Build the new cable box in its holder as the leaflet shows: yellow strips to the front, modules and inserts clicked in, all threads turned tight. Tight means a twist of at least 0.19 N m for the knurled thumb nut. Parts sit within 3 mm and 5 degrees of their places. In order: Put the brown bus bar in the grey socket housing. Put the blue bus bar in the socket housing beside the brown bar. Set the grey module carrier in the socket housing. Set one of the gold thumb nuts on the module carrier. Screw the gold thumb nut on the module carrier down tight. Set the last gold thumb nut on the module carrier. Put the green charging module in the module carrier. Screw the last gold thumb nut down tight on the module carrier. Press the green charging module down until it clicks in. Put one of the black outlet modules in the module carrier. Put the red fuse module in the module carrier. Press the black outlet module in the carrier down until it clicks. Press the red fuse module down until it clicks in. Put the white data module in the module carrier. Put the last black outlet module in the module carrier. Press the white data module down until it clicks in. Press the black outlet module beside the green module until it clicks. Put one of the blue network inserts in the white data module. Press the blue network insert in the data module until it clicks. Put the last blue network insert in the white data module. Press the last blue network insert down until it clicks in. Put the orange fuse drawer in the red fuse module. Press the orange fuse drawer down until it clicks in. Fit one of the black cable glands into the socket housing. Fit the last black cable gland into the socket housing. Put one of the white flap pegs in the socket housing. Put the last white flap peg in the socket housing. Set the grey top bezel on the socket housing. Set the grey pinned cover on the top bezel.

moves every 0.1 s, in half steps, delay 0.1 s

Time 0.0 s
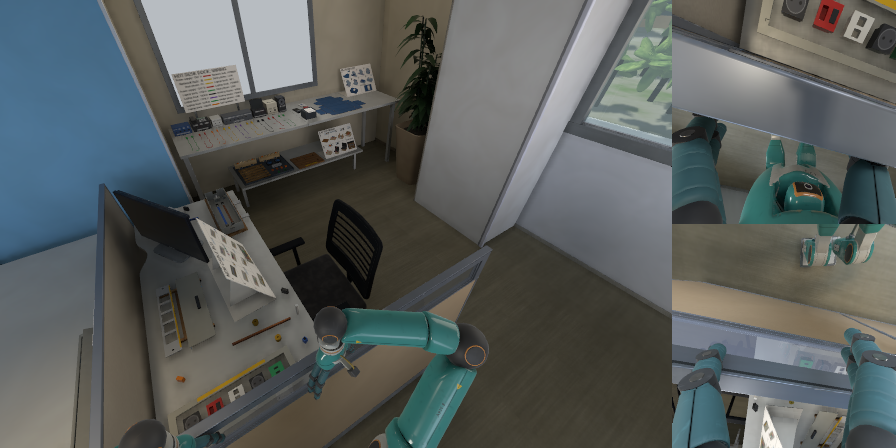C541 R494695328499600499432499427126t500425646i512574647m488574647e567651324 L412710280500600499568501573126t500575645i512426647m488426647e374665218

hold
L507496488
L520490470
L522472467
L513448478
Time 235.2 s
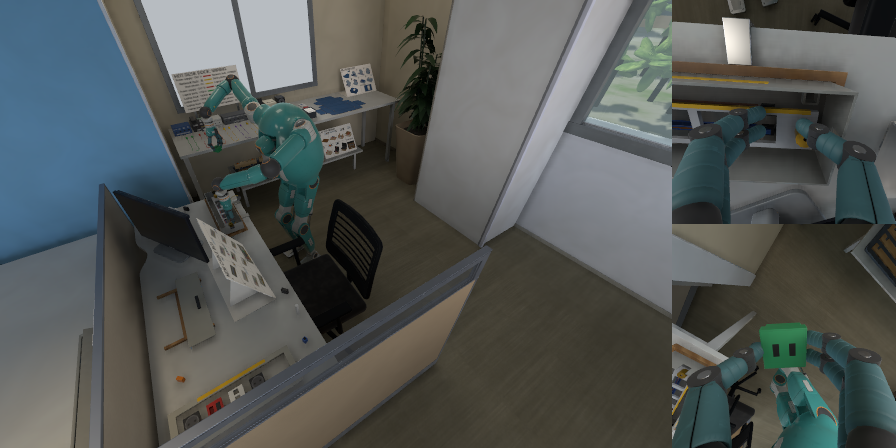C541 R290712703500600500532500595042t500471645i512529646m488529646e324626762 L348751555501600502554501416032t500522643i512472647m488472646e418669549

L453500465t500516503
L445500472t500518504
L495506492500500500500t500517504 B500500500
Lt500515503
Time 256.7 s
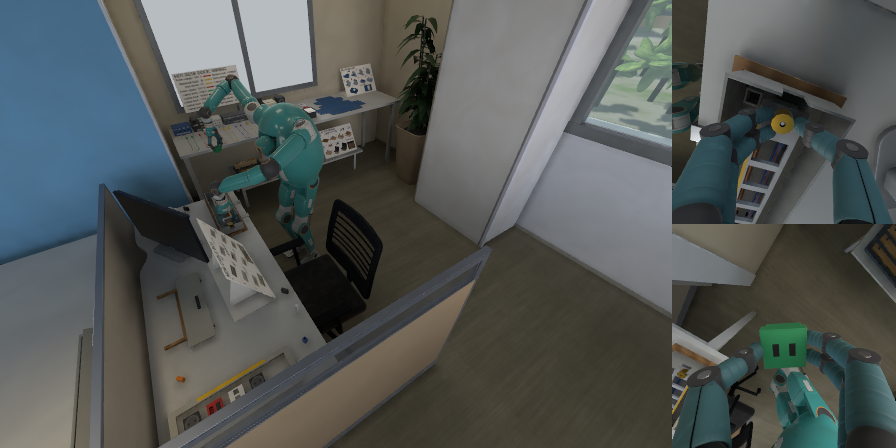C541 R290712702500600500531500595042t500471645i512529646m488529646e324626762 L347752547500600500435500424018t500519646i512482647m488484647e417669549

Lt500501500i500506500m500501500
Lt500491497i500506498m500506498
Lt500479491i500512494m500513494
Lt500474488i500517492m500518492
Lt500479491i500514494m500515494
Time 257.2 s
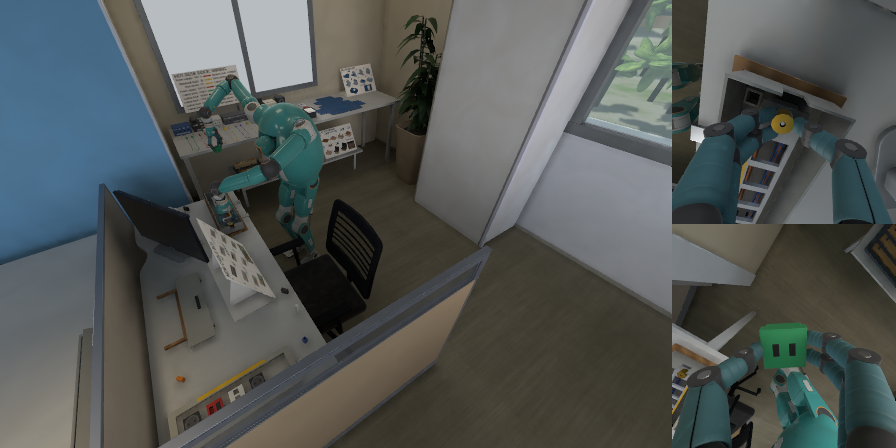C541 R290712702500600500531500595042t500471645i512529646m488529646e324626762 L347752547500600500435500424014t500517645i512484646m488487647e417669549

Lt500479491i500516494m500515494
Lt500477488i500518492m500517492
Lt500474487i500520491m500520491
L502498501500518500500t500473485i500521490m500521490
L499498502500542500500
L499498502500554500500i500522490
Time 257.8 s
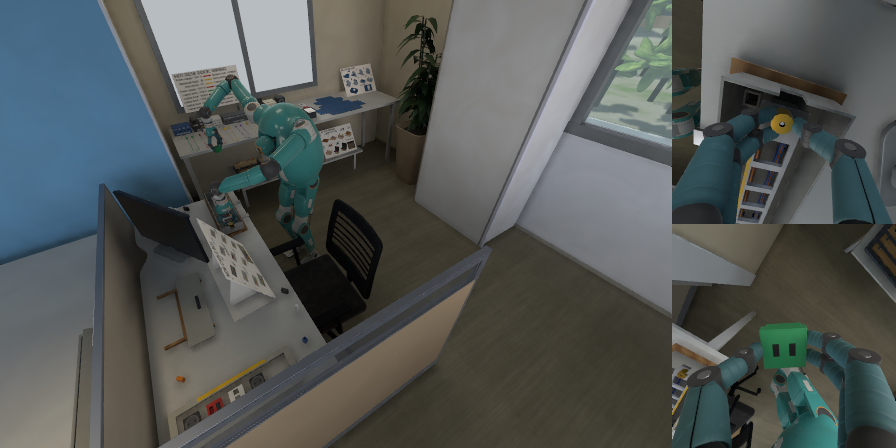C541 R290712702500600500531500595042t500471645i512529646m488529646e324626762 L347752547500600500428500431013t500516645i512484646m488488646e417669549

L500498500500558500500t500473486m500518491
L501498498500558500500i500524489m500514493
L502498497500558500500
L502498497498540499500t500475487i500528488m500508496
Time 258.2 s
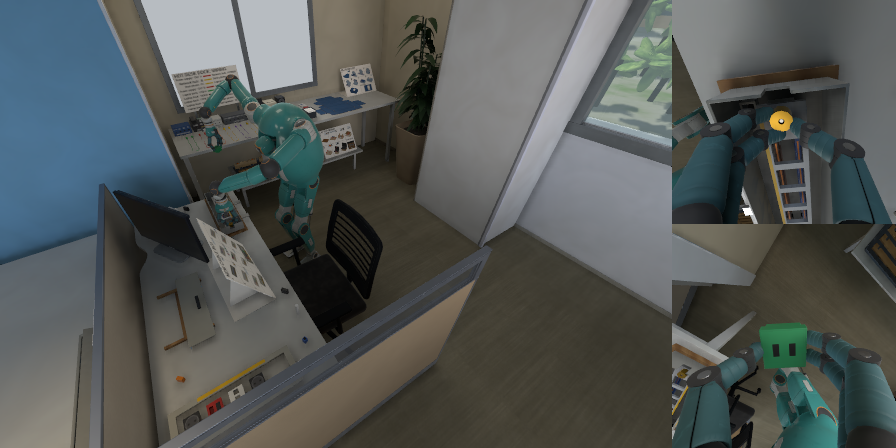C541 R290712702500600500531500595042t500471645i512529646m488529646e324626762 L346752548500600500405500467008t500514644i512481647m488496643e417669549

L503498495498518499500
Li500530487m500505498
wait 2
Lt500484492i500520492m500503498
Lt500496499i500505499m500501500
Rt500527490m500475491 Lt500501500i500499500m500499500
Lt500502500i500498500m500498500
